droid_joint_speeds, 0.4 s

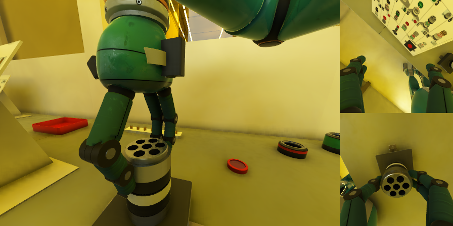R joints 101 50 -69 130 95 -90 149, 321 -62 102, 0 0 -100, 68 -73 0, 52, tips 0 -35 146, 12 33 146, -12 34 147. L joints 114 105 -60 124 -65 100 -41, 361 329 307, 24 0 -97, 0 -100 0, 126, tips 0 75 145, 12 -74 147, -12 -74 147. Torso joints 449. Base. Camera 191 -37 193, 89 -39 -22, -40 -91 0

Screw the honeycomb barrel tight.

[0.00, -0.01, 0.00, -0.02, 0.02, -0.01, -0.06, 0.69, 0.000, -0.049, 0.012, 0.000, 0.037, 0.007, 0.000, 0.038, 0.007, 0.00, 0.00, 0.00, 0.00, 0.00, 0.00, 0.00, 0.00, 0.000, 0.000, 0.000, 0.000, 0.000, 0.000, 0.000, 0.000, 0.000, 0.000, 0.000, 0.000, 0.000]
